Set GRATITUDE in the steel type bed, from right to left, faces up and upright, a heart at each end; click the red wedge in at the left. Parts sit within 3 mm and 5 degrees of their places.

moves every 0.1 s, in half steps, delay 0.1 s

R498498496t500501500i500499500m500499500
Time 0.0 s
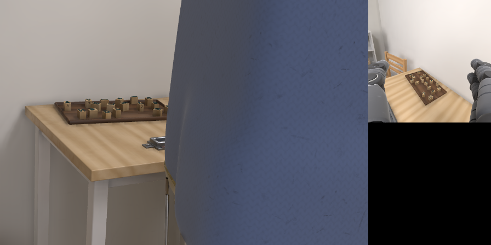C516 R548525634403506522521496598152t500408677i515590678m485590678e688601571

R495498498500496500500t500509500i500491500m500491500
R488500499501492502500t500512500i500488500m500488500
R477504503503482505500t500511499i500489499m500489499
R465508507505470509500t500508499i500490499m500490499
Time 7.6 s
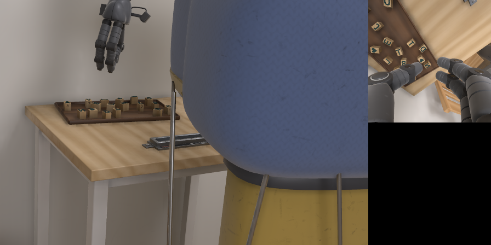C516 R452570626487598485483483403027t500475676i515524678m485523678e568455637

Re494486501
Re494486501
Re494486501
Re493488499
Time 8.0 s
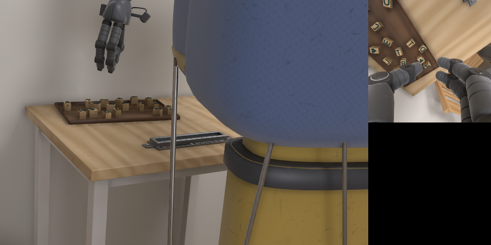C516 R453570626487598485483483403027t500475676i515524678m485523678e567452637

Re494488501
Re494486501
R499496498e493486499
Re493490499
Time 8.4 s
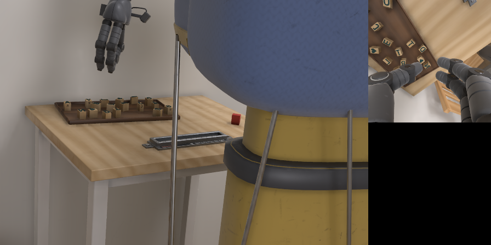C516 R453570626487598485483483403027t500475676i515524678m485523678e566448637

Re492486498
Re495494498
hold
R498496496e497502499
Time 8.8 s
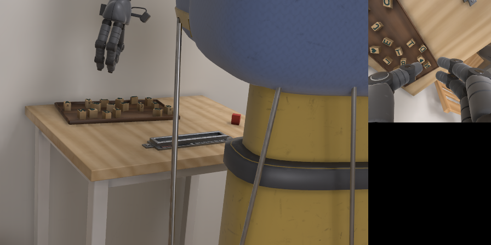C516 R453570626487598485483483403027t500475676i515524678m485523678e564445637

Re496498497
Re494490497
Re491486496
Re491490496
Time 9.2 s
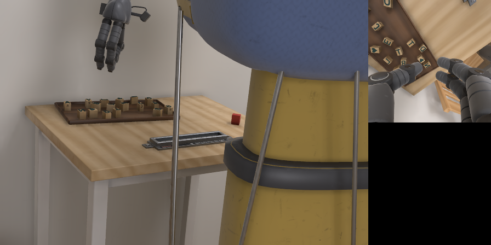C516 R453570626487598485483483403027t500475676i515524678m485523678e564443637

Re494494497
Re496496497
Re496496497
Re496494497
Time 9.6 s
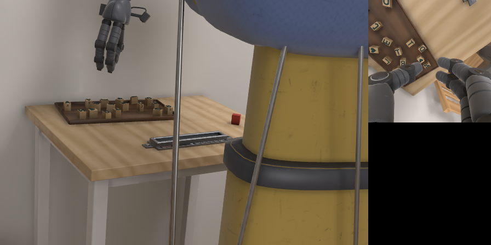C516 R452570626487598485483483403027t500475676i515524678m485523678e563441636

R499494498e496494497
Re496496497
Re496498497
hold
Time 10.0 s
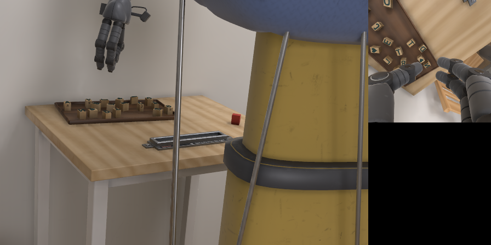C516 R453570626487598485483483403027t500475676i515524678m485523678e562439636

Re496500497
hold
hold
hold
